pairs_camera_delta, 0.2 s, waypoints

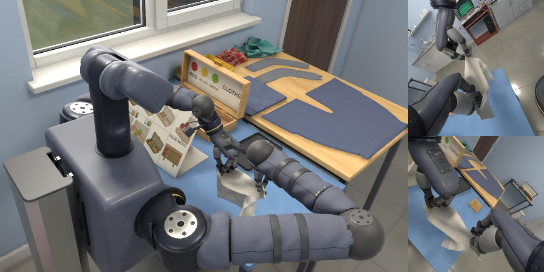R 169 145 1182, -7 80 60, 51 -49 71, 0, tips 14 36 125, 24 49 125, 6 48 125, -10 43 56, -22 42 51. L 63 111 1281, -6 79 60, -84 -37 40, 0, tips 14 -38 125, 24 -47 125, 7 -47 125, -10 -43 56, -22 -42 51. Base. Camera 1061, 7 -80 -60

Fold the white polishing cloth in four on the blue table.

R: position x=+1 y=+0 z=+0 rotation rx=+0.0 ry=-0.1 rz=+0.0 thumb thumb_x=+5 thumb_y=+36 thumb_z=-18 index index_x=-6 index_y=-18 index_z=-9 middle middle_x=-2 middle_y=-17 middle_z=-11 ring ring_x=+0 ring_y=+0 ring_z=+0 little little_x=+0 little_y=+0 little_z=+0 | L: position x=-1 y=+0 z=+1 rotation rx=+0.1 ry=-0.1 rz=+0.2 thumb thumb_x=+6 thumb_y=-38 thumb_z=-20 index index_x=-7 index_y=+16 index_z=-8 middle middle_x=-3 middle_y=+18 middle_z=-11 ring ring_x=+0 ring_y=+0 ring_z=+0 little little_x=+1 little_y=+1 little_z=+1 | base forward=+0 left=+0 turn_left=+0.0
